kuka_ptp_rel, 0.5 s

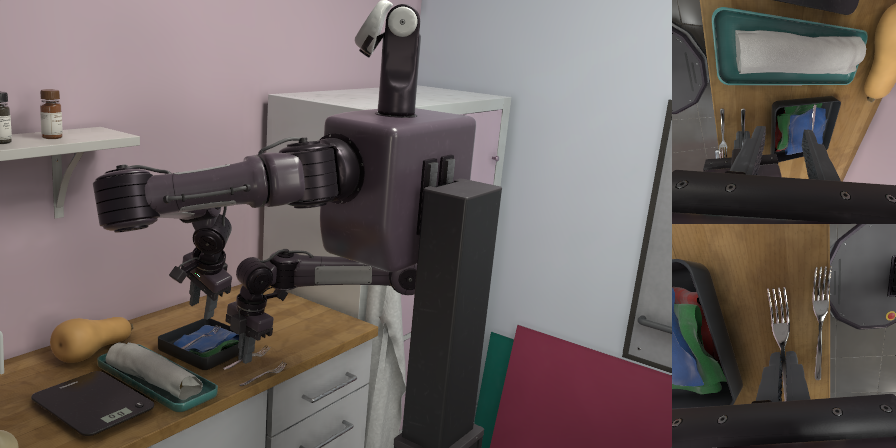R joints 8 0 -42 85 -30 -87 -17, 390 54 925, 10 1 -99, -99 2 -10, 5. L joints 78 62 -100 127 -56 -30 55, 416 164 1073, 35 -17 -92, 94 3 35, 40. Torso joints 941. Base. Camera -739 1156 1708, 60 -75 -27, -77 -64 6

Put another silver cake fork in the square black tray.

R: PTP_REL {A1 0.48, A2 0.96, A3 -1.05, A4 3.48, A5 -0.04, A6 -1.60, A7 0.62}
